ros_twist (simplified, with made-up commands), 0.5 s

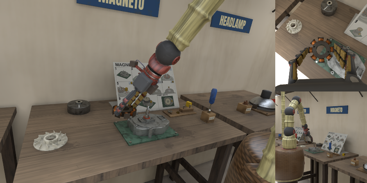R 339 499 133, 27 44 -86, 84 -54 -1, 99. Base. Camera -292 526 405, 95 -10 -30, -8 -99 10

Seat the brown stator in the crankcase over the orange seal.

twist: {linear: {x: 0.091, y: -0.168, z: 0.089}, angular: {x: 0.00, y: -0.01, z: -0.30}}
gripper: {position: 0.086}
cmd_vel: {linear: {x: 0.000, y: 0.000}, angular: {z: 0.000}}
